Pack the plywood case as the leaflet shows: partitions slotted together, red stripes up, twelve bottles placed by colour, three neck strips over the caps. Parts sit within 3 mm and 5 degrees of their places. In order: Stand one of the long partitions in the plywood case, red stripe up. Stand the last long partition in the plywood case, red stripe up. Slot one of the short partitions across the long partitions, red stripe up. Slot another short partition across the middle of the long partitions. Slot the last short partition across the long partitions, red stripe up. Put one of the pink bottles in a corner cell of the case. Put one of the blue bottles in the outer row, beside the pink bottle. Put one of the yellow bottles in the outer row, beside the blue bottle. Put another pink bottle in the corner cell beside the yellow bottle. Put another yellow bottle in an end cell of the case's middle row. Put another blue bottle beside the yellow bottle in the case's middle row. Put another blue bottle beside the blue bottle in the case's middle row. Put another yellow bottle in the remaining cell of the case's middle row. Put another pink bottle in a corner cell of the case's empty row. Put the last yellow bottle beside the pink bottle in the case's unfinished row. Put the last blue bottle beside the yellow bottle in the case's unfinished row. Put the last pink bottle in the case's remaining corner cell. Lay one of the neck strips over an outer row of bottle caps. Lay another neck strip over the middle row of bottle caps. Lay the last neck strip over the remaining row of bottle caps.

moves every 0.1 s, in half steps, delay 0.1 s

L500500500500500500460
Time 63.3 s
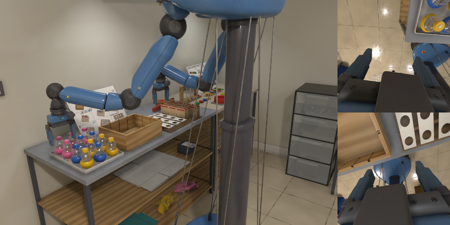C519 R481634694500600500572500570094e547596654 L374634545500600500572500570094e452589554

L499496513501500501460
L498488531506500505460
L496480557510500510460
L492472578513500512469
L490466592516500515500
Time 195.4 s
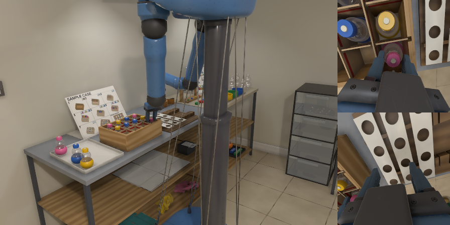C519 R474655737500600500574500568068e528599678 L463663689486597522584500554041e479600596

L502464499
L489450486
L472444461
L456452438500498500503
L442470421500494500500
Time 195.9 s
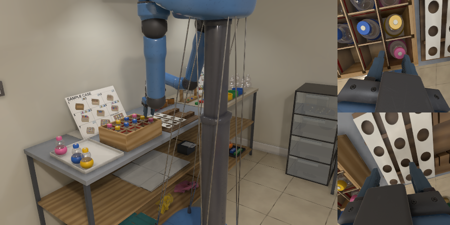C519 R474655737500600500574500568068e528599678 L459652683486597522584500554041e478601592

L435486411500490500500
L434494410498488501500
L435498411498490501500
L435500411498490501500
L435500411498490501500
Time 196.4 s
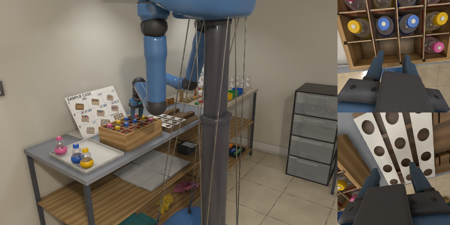C519 R474655737500600500574500568068e528599678 L441649659485597521579499561044e480603575

L435500411500490500500
L434500410500492500500
L434500410498492501500
L434502410498490501500
L435502411498490501500
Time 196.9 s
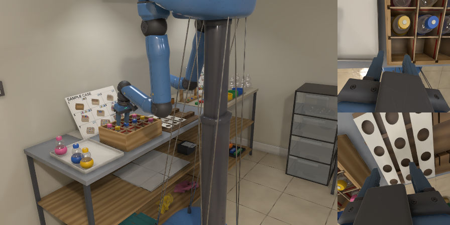C519 R474655737500600500574500568068e528599678 L422649632484597520573499568044e488603565

L435500411498492501500
L435500411498492501500
L434502410498490501500
L434502410498490501500
L434502410498490501500
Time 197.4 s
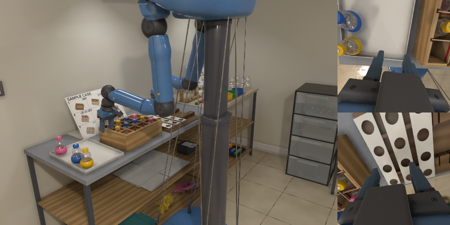C519 R474655737500600500574500568068e528599678 L405649610482597518568499573044e489603568

L434504410498486501500
L435512411498486501500
L437522414
L449530428
L467538452498498501500
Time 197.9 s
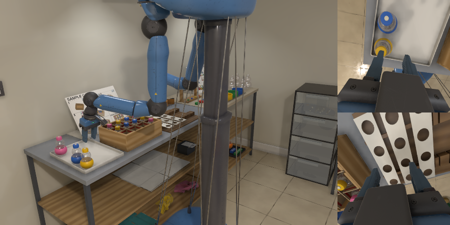C519 R474655737500600500574500568068e528599678 L388652586480597517562499579044e480603572

L483532475
hold
hold
L500500500
hold
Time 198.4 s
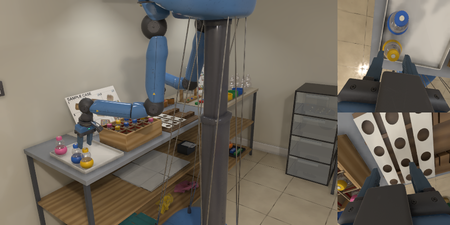C519 R474655737500600500574500568068e528599678 L385657581480597516561500579044e477603572

L500508500
L500520500
L500526500
L500526500497500500500
L498520501
